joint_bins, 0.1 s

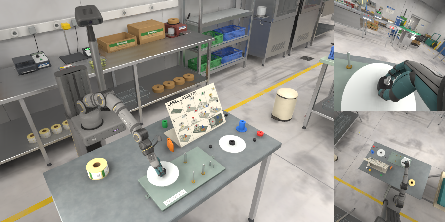R joints -15 54 -8 63 -5 21 52, 708 130 98, 18 36 -91, 89 -45 0, 30, tips 13 18 104, 18 61 105, 4 61 105. Torso joints 579. Base. Camera 1472 -340 1062, -69 47 -55, 58 81 -4

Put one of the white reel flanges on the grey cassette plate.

128 131 127 128 128 125 129 48 128 128 128 128 128 128 128 128 128 128 128 128 128
